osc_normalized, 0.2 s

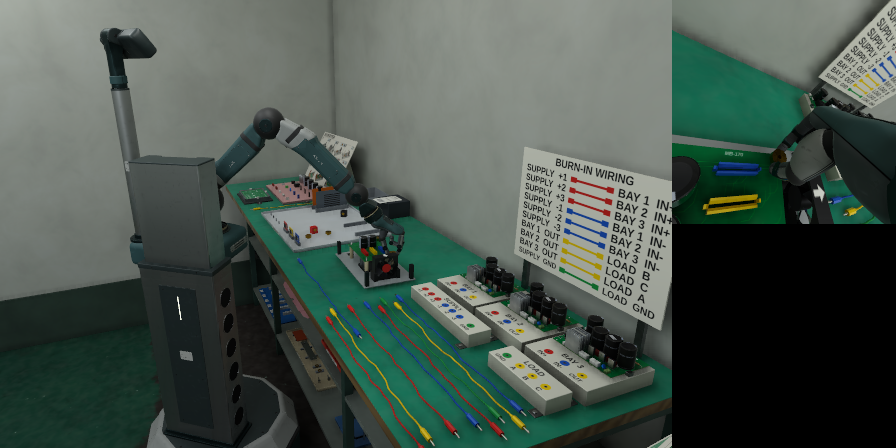R 211 -602 879, 9 1 -100, 9 -100 0, 8, tips 12 30 124, 15 62 126, 7 45 63. Base. Camera -1328 -917 1527, 90 30 -33, 31 -95 -3

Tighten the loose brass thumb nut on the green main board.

[-0.008, 0.000, -0.002, 0.007, -0.116, -0.145, 1.00, 0.006, -0.003, -0.001, 0.000, 0.000, 0.000, 0.000, 0.000, 0.000, 0.000, 0.000, 0.000]
